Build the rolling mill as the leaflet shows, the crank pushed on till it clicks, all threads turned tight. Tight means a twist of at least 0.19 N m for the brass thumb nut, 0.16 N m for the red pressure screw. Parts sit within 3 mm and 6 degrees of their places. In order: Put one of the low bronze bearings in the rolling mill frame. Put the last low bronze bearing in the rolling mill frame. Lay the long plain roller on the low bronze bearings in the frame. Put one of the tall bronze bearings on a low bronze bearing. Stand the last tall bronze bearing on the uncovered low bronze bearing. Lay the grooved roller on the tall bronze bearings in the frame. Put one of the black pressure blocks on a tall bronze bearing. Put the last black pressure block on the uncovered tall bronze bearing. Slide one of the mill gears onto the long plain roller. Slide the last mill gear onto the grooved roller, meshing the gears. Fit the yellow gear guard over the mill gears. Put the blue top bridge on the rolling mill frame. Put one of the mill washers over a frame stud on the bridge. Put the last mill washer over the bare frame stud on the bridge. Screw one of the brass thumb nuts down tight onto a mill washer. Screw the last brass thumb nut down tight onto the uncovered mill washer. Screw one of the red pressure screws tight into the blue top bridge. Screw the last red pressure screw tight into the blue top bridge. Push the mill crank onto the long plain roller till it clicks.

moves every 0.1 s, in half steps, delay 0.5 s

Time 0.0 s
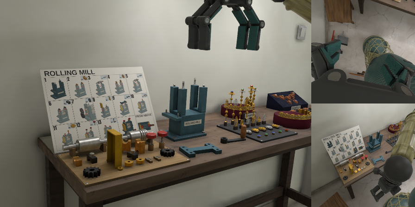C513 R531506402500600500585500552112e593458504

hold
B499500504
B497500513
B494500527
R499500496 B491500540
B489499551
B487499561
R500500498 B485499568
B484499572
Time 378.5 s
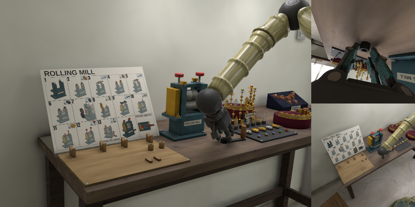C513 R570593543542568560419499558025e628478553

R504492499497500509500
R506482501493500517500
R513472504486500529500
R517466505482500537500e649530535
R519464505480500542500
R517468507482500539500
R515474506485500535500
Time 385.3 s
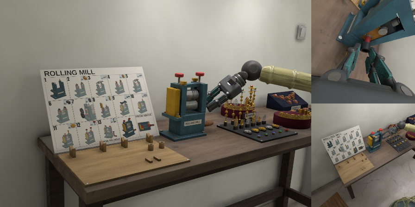C513 R559571582423564492451449570025e718552553

hold
R499500496
R504500499
R507500505
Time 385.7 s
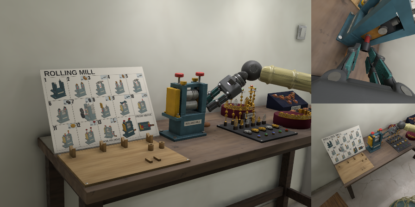C513 R560571582423563492450449570025e718551553

R511502508
R514502510
R511502508
R509502507
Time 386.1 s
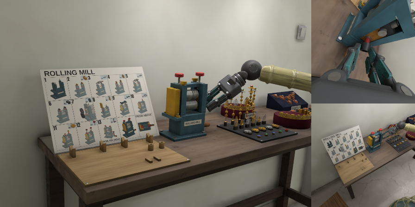C513 R559571581423564492450449570025e718551553

R505502505
R503500504
hold
hold
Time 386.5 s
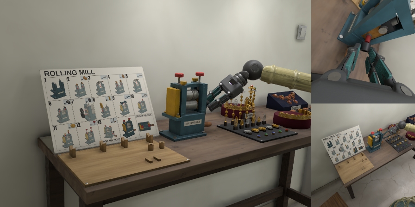C513 R561571582423564492450449570025e719553552

hold
R499496496
hold
hold
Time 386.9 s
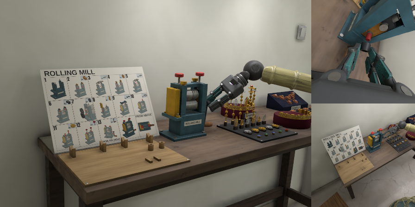C513 R562571583423564492450449570025e720555552

hold
hold
hold
hold
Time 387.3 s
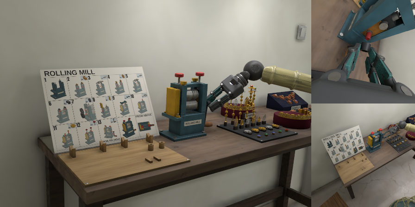C513 R562571584423564492450449570025e720554552

hold
hold
hold
R500498498502502498500
R502498498503504495500
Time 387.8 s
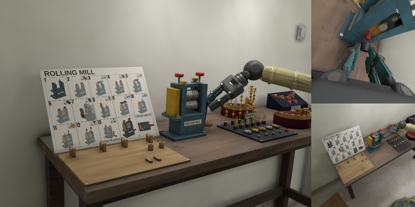C513 R562571583423564492450449570025e719554552

R502496498507508493500
R501496496507510493500
R501496496507510491500
R501496496507510491500
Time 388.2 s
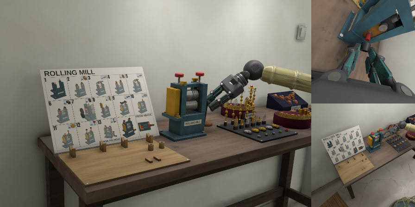C513 R562571583423564492450449570025e719554552

R501494496507508493500
R501496496505506495500
hold
R500498500
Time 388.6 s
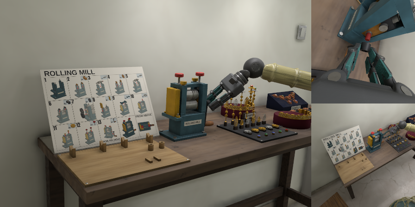C513 R562570583427568500452448571025e719552552

R500498502500500500500
hold
hold
hold
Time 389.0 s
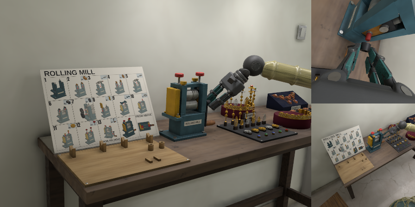C513 R563570582430571507453447571025e719550553

hold
hold
hold
hold
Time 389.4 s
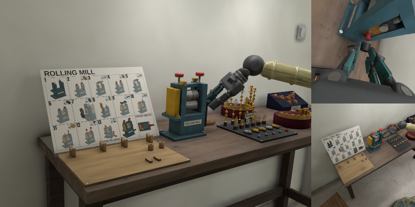C513 R563570582430571507453447571025e719550553

hold
hold
R499498496
R499496494
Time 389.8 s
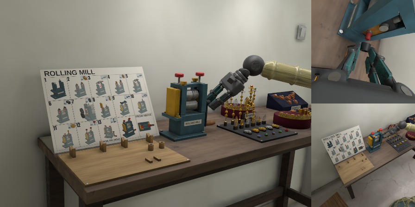C513 R563570582430571507453448571025e719550553

hold
hold
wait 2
R495498497
R491498495502500500500
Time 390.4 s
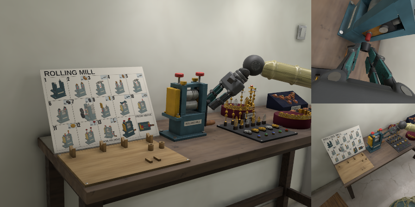C513 R562569582430571507453447571025e718549553

R491498493
R491500491
R491498491
R491498491
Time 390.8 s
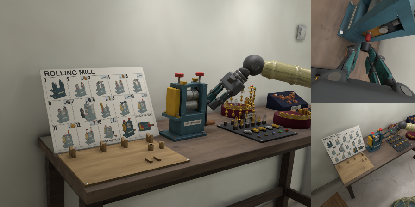C513 R562569581430571507453447571025e718549553

R491498491
R491496491
R491496491
R493496493
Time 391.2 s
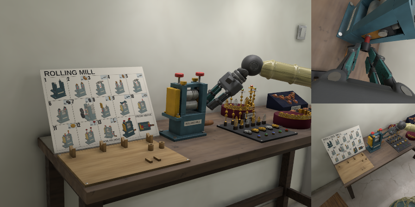C513 R560570580431572507453447570025e717547554

R495498495
R497498494
hold
hold
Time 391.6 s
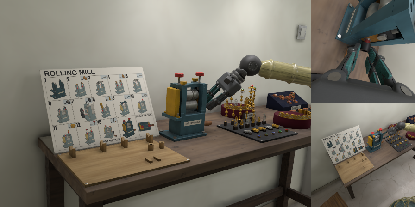C513 R558570579431572507453447570025e716545555

hold
R499496496
R497496496
R493496493
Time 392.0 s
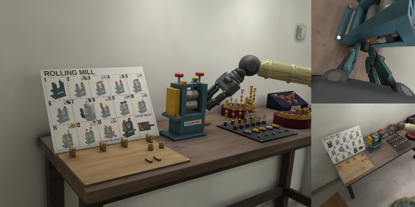C513 R557570578431572507453447570025e715544556

R492498491
R492498491
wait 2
R497496494
R501496496
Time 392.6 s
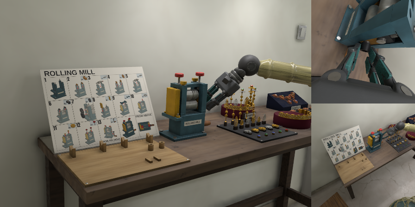C513 R557570578431572507453447571025e715543556

R504496497
R504496499
R504496499
R506496501
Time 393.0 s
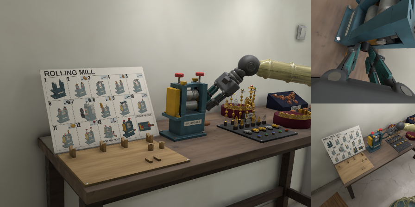C513 R556570578431572507453447571025e714542556

hold
hold
R502498500
R500498498500498500510
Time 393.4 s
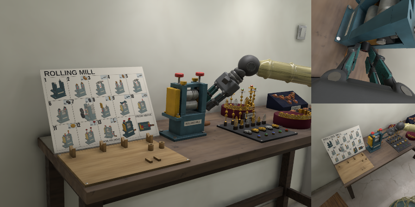C513 R556570578431572508453447571025e714542556

R500498498500498500508
hold
hold
hold
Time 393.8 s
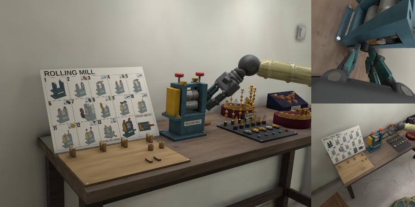C513 R557570578431572508453447571025e715543556

hold
hold
R507488503
R517476507500500498500
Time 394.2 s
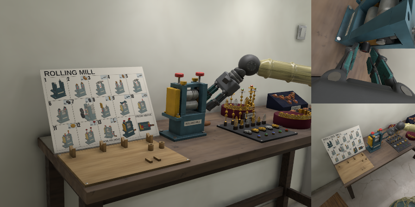C513 R557569578431572507453447570033e715543556

R532456507499500492500
R543438503500498486536
R549424492500496478500
R552420482499494470500
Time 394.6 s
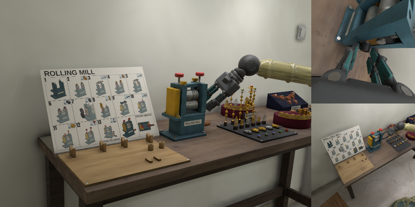C513 R557569578431572507453447570033e715543556

R545428477499494470500
R533440480500496476500
R524456484499496482500
R516470487500498488500
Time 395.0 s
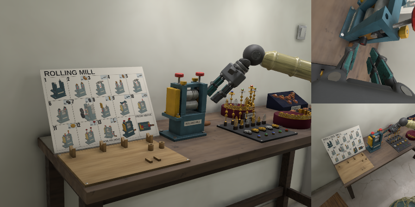C513 R565559580436576506448451570037e716545555

R509484492501498492500
R506492497
hold
hold
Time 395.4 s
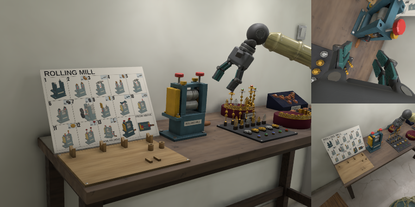C513 R574545576451587504438462568069e713539557

R500500500
hold
hold
hold
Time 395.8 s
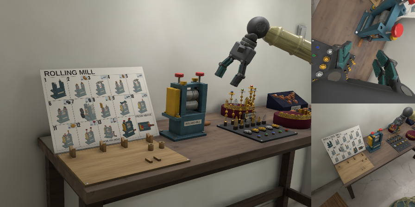C513 R576542575455589503435465568069e712536558

hold
R497496494
hold
hold
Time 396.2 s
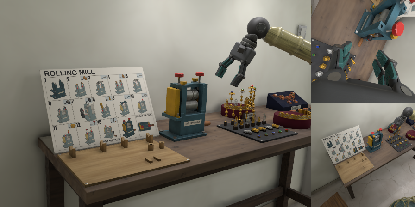C513 R576542576455589503435465568069e712536558

hold
hold
hold
hold
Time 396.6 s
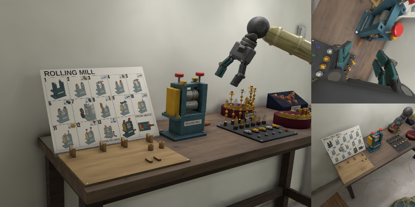C513 R576542575455589503435465568069e712536558

hold
hold
hold
hold
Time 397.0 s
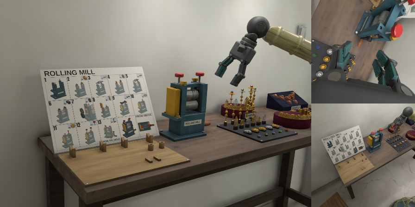C513 R576542575455589503435465568069e712536558

hold
hold
hold
hold
hold
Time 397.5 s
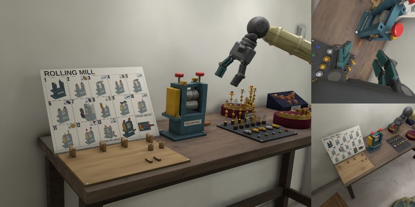C513 R576542575455589503435465568069e712536558

hold
hold
hold
hold
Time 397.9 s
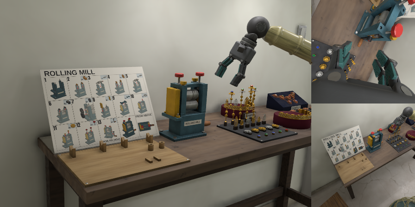C513 R576542575455589503435465568069e712536558

hold
hold
hold
hold
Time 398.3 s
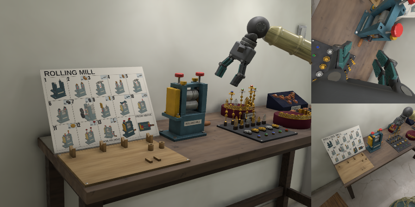C513 R576542575455589503435465568069e712536558

done
